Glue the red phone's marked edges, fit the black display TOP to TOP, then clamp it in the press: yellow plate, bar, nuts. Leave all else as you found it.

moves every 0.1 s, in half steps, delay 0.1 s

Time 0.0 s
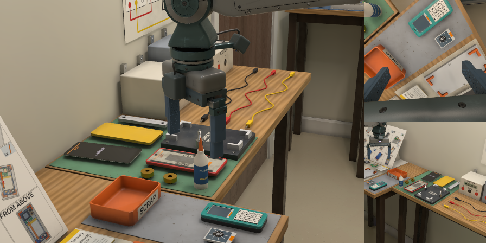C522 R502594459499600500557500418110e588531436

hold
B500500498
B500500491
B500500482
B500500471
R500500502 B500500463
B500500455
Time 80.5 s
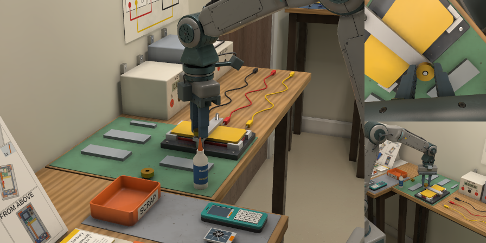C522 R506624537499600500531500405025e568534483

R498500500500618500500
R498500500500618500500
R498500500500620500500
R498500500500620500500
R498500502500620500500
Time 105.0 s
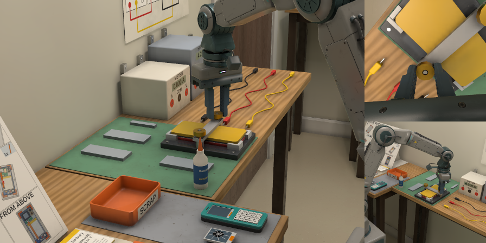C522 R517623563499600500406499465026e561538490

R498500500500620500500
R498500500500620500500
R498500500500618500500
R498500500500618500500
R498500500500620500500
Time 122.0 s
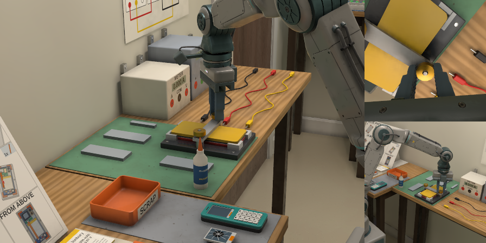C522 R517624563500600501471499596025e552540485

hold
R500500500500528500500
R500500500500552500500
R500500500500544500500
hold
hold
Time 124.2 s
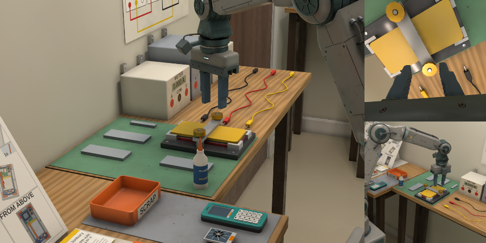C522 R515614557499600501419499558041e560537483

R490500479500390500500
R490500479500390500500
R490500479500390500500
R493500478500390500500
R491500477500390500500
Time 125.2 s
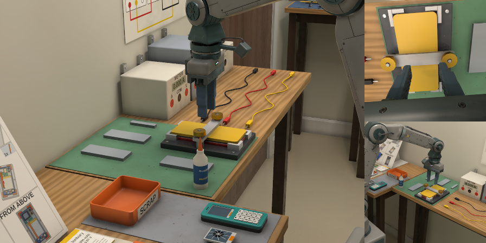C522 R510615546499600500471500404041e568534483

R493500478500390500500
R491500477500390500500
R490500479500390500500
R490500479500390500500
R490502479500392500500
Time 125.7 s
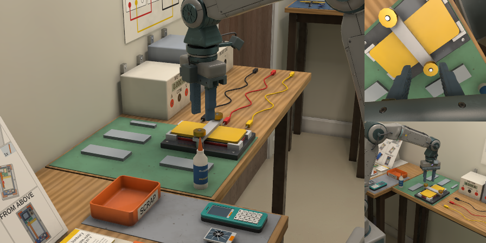C522 R508615541499600500564501423041e570533482

R494514482500406500500
R495528487500428500500
R496538491500456500500
R498538498500480500500
R500528500
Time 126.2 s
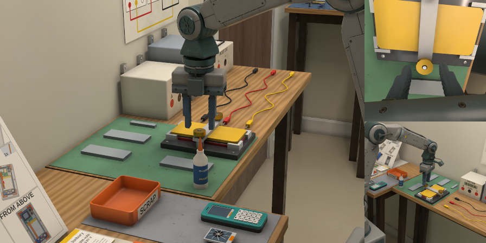C522 R507622537499600500598501478041e570533483

R500518500
hold
hold
hold
R500500500500546500475
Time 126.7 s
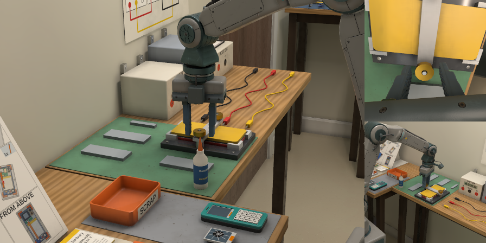C522 R507624537499600500598501479041e569534484

R500500500500592500500e491500488
R500500500500614500500
R502500498500616500500
R502500498500616500500
R502500498500616500500
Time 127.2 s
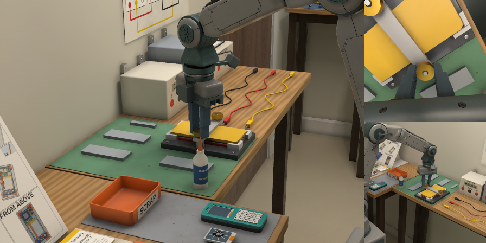C522 R506624537499600500550501413025e568534482

R502500498500616500500
R502500498498616500500
R502500498498616500500
R502500498498616500500
R502500498500616500500
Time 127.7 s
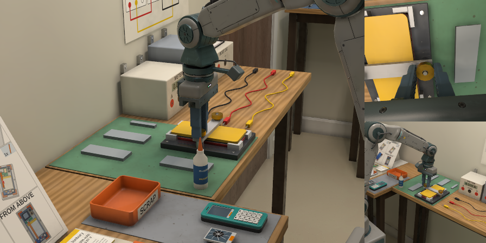C522 R506624537499600501451500413025e566534480

R502500498500616500500
R502500498498616500500
R502500498498612502500
R502500498500590502500
R502500498500566500500
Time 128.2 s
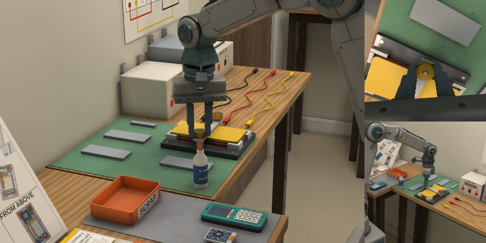C522 R506624537499600500400499496025e564534478

R502500498500552500500
R502500498500548500500
R502500498498548500500
R502500498498548500500e492502492
R502500498500548500500
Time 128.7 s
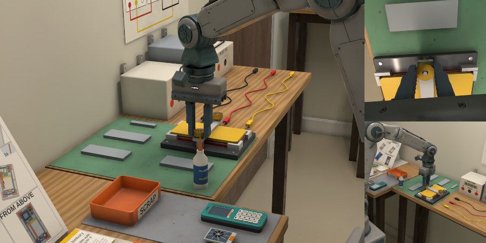C522 R506624537499600500409499542025e563534477

R502500498500548500500
R502500498500548500500
R502500498500548500500
R500500500500488500500
hold
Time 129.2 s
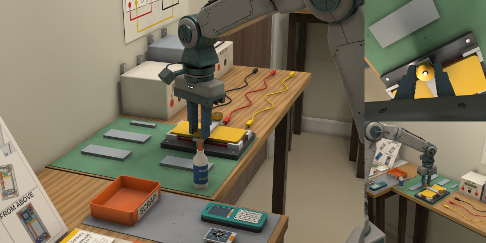C522 R506624537499600501427499568025e562535475

hold
R500500500500498500500
hold
R500500500500508500500
R500500500500534500500
R500500500500552500500
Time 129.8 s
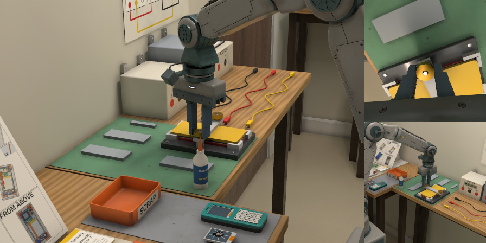C522 R506624537499600501425499566025e562535476

R502500500500538500500
hold
R500500500500504500500
hold
R500500500500502500516
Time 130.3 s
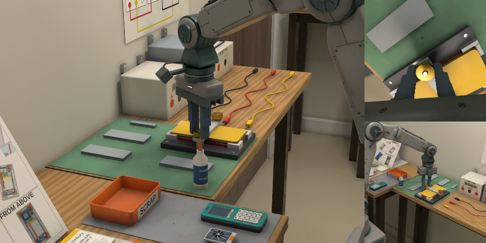C522 R506624537499600501440499580026e561535475

hold
hold
hold
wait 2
R500486500500500500518
R500468500
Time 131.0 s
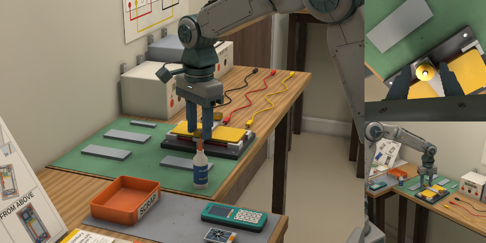C522 R506624537499600501440499580042e561535475

R500438500
R502416500
R502404500
R500406500
R500430500
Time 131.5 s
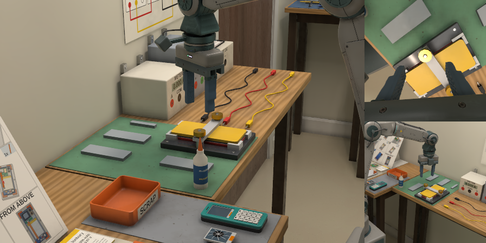C522 R506605537499600501440499580060e567533474

R500456500
R500480500
R500492500
hold
hold
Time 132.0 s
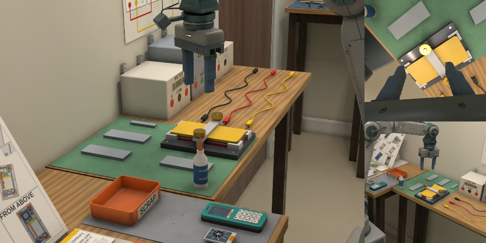C522 R506596537499600501440499580060e568532474

hold
hold
hold
hold
hold
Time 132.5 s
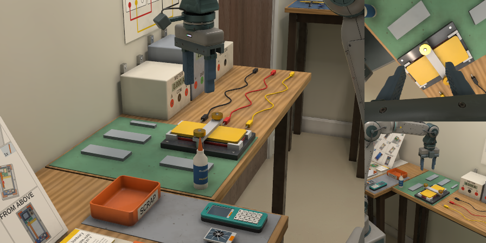C522 R506596537499600501440499580060e568532474

hold
hold
hold
hold
hold
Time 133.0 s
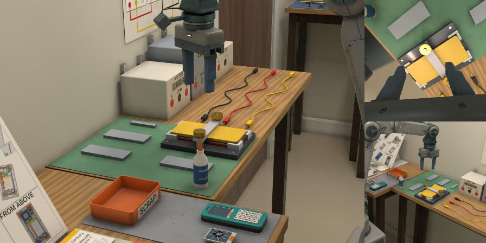C522 R506596537499600501440499580060e568532474

done
